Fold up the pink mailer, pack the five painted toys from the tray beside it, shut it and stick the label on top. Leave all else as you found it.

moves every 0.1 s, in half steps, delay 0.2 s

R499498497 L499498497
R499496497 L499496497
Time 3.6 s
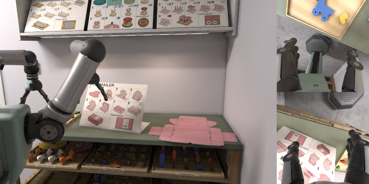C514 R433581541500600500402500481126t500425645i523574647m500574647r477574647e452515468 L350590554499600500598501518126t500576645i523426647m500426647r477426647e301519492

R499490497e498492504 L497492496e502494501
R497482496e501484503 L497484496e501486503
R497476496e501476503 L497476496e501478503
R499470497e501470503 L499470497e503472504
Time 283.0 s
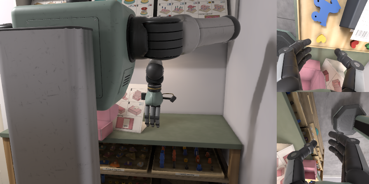C514 R512595487498600507477507403030t500475645i523523647m500523647r477523647e578496460 L368604580498599510507490599062t500541645i523461647m500461647r477461647e354501505

L506498484 B503507498
L508498485 B503507497
L508500483 B504508497
L510498483500498500500 B504509497
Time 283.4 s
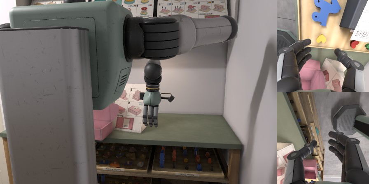C514 R510595489498600507476507403030t500475645i523523647m500523647r477523647e576496461 L368604580498599510507490599062t500541645i523461647m500461647r477461647e350501506

L509498481 B504510496
L508498479 B504510496
L510496478500498500500 B505511496
L512496478 B505512496
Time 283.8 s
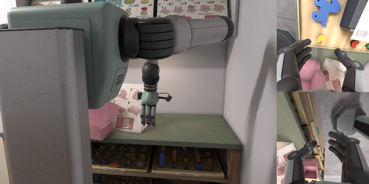C514 R508595491498600507475507403030t500475645i523523647m500523647r477523647e573496462 L368604580498599510507490599062t500541645i523461647m500461647r477461647e345500509

L512498478500498500500 B505512496
L511500476 B505513496
L511498476500498500500 B506513496
L511498476 B506513495
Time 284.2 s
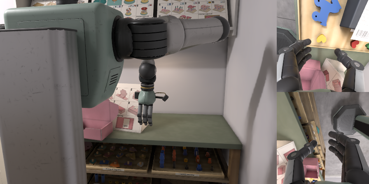C514 R504595493498600508474507404030t500475645i523523647m500523647r477523647e569496464 L368604580498599510507490599062t500541645i523461647m500461647r477461647e339500512

L513498475500498500500 B506513495
L517498474500498500500 B506515495
L514498472500498500500 B506515495
L512498473 B506515495
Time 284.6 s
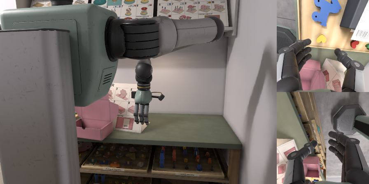C514 R501595496498600508472507404030t500475645i523523647m500523647r477523647e565496467 L368604580497599511507490599062t500541645i523461647m500461647r477461647e333500516

L512498473500498500500 B507515495
L516496472 B507515494
L514498472500498500500 B507515494
L516498471 B507516495
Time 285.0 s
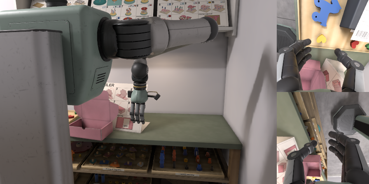C514 R496595500498600508471507405030t500475645i523523647m500523647r477523647e560496469 L368604580497599511507489599062t500541645i523461647m500461647r477461647e327500520

L515498469499496498500 B507516495
L513498472 B506515494
L515498471500498500500 B506516494
L516496469 B507516495
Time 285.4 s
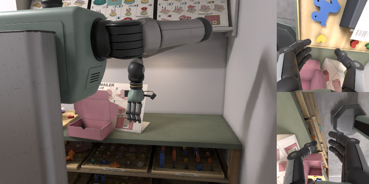C514 R491595504499600508469507405030t500475645i523523647m500523647r477523647e555496472 L368604580498599510507490599062t500541645i523461647m500461647r477461647e321500525

L513498472498498501500 B507515495
L515498471498498501500 B507516494
L515498473500498500500 B507516494
L513498472 B507515495
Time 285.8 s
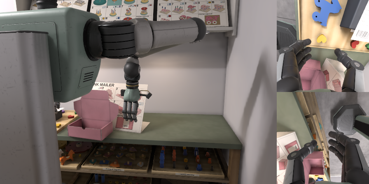C514 R488595507499600508468507406030t500475645i523523647m500523647r477523647e550496474 L368603580498599510507490599062t500541645i523461647m500461647r477461647e317500532

L513498472500498500500 B506515495
L514498471500498500500 B506515495
L515498473500498500500e506494504 B506515495
L512500476500498500500 B506514495
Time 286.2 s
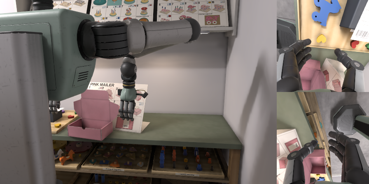C514 R483595511499600508466507406030t500475645i523523647m500523647r477523647e545496477 L368603580498599511507490599062t500541645i523461647m500461647r477461647e312501538

L515498474500498500500 B506515495
L514498475 B506514495
L512498476500498500500 B506513495
L510496476 B506512496
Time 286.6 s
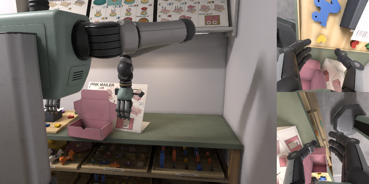C514 R479595515499600508465507407030t500475645i523523647m500523647r477523647e541496480 L368604580498599511507490599062t500541645i523461647m500461647r477461647e309500544

L511496476500498500500 B505512496
L512498477 B505512496
L510498478500498500500 B505512496
L509498481 B505511496
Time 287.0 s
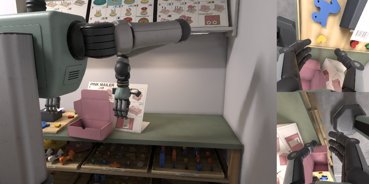C514 R476595518499600508463507407030t500475645i523523647m500523647r477523647e537496482 L368604580498599511507490599062t500541645i523461647m500461647r477461647e307500550

L507500482500498500500 B504510496
L509498481 B504509497
L509498481 B504509497
L508498483500498500500 B504508497
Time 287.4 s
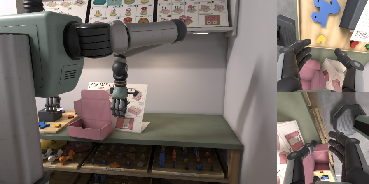C514 R473595521499600508462507408030t500475645i523523647m500523647r477523647e534496484 L368604580498599511507489599062t500541645i523461647m500461647r477461647e305500555

L509498485 B503508497
L507498486 B503507498
L505498487 B503506498
L504498489 B502505498
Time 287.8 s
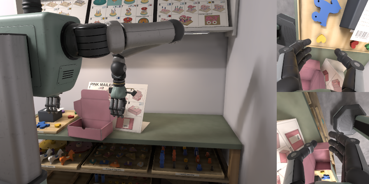C514 R471595523499600508462507408030t500475645i523523647m500523647r477523647e532496486 L368604580498599511507489599062t500541645i523461647m500461647r477461647e304501559

L505498491 B502505498
L504498489 B502505498
L503498492500498500500
L502498495 B501502499
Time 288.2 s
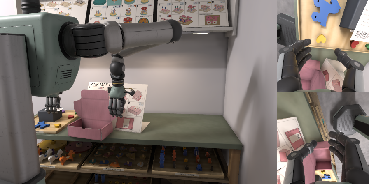C514 R470595524499600508461507408030t500475645i523523647m500523647r477523647e530496487 L368604580498599511507489599062t500541645i523461647m500461647r477461647e304501561

B501502500
L502498495
hold
L501498497
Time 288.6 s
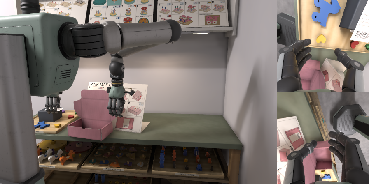C514 R470595525499600508461507408030t500475645i523523647m500523647r477523647e530496487 L368604580498599511507490599062t500541645i523461647m500461647r477461647e303501562

hold
hold
hold
E507500
E530503
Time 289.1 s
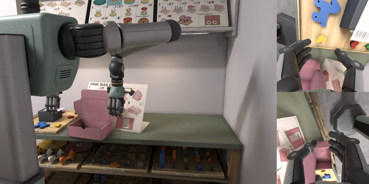C514 R470595525499600508461507408030t500475645i523523647m500523647r477523647e530496487 L368604580498599511507490599062t500541645i523461647m500461647r477461647e304501562

E560506
E585508
E592508
E576507
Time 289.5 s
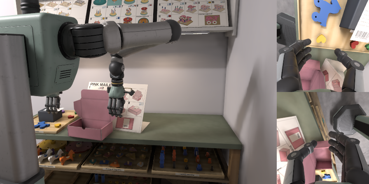C514 R470595525499600508461507408030t500475645i523523647m500523647r477523647e530496487 L368604580498599511507490599062t500541645i523461647m500461647r477461647e304501562

hold
hold
hold
hold
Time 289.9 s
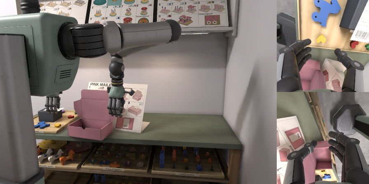C514 R469595525499600508461507408030t500475645i523523647m500523647r477523647e530496487 L368604580498599511507490599062t500541645i523461647m500461647r477461647e304501562

hold
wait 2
L500536500492492498500
L500572504484486496500
L500578504486488498500
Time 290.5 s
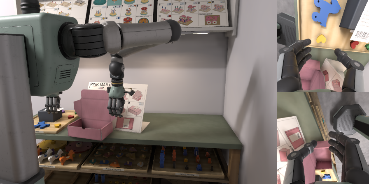C514 R470595524499600508461507408030t500475645i523523647m500523647r477523647e530496487 L368607580498600508504492600062t500541645i523461647m500461647r477461647e304502563

L500568502492492498500
L500558498496496498500
L500548496
L500536496
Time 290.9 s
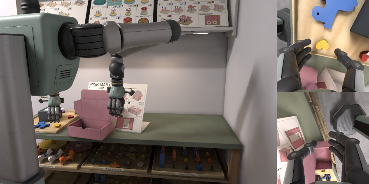C514 R470595525499600508461507408030t500475645i523523647m500523647r477523647e530496487 L368623581500600500497500600062t500541645i523461647m500461647r477461647e308510564

L500526498e514506506
L500512498e510502504
hold
hold
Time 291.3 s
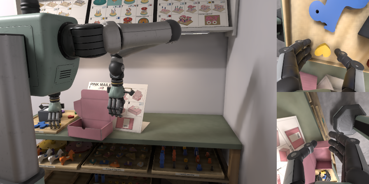C514 R470595525499600508461507408030t500475645i523523647m500523647r477523647e530496487 L368629581500600500497500600062t500541645i523461647m500461647r477461647e310513565

L500498498
Lt500498500i500502500m500502500r500502500
Lt500495500i500505500m500505500r500505500
Lt500491500i500509500m500509500r500509500
Lt500489500i500511500m500511500r500511500
Lt500488500i500512500m500512500r500512500
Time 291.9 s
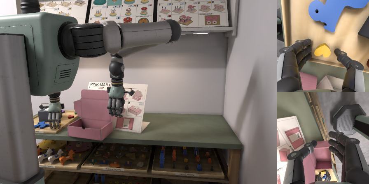C514 R469595525499600508461507408030t500475645i523523647m500523647r477523647e530496487 L368629581500600500497500600057t500538645i523464647m500464647r477464647e310513565

Lt500488500i500511500m500511500r500511500
Lt500492498i500504499m500504499r500504499
Lt500482493i500508497m500509497r500508497
Lt500472488i500512496m500515495r500514495
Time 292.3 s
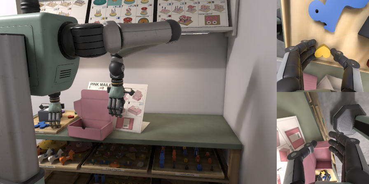C514 R469595525499600508461507408030t500475645i523523647m500523647r477523647e530496487 L368629581500600500498500600035t500528646i523477647m500475647r477475647e310513565

Lt500472488i500512496m500517495r500517495
L500496498t500473488i500509497m500520494r500520494
L500486498t500474489m500521494
L500468498m500522493
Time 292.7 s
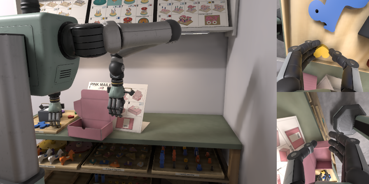C514 R470595525499600508461507408030t500475645i523523647m500523647r477523647e530496487 L368629581500600500498500600032t500523644i523488643m500473647r477474647e310513565

L500438498506500498500i500501500
L500412496512500498500
L500402494520500497500
L500408494524500495500
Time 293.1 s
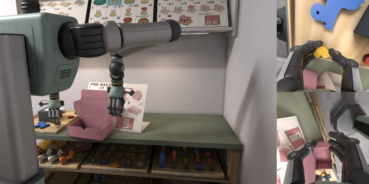C514 R470595525499600508461507408030t500475645i523523647m500523647r477523647e530496487 L368619581501600503498497600032t500523644i523491642m500473647r477474647e305507563

L500444496518500497500e478478485
L500482498e500490500
Le506498504
hold
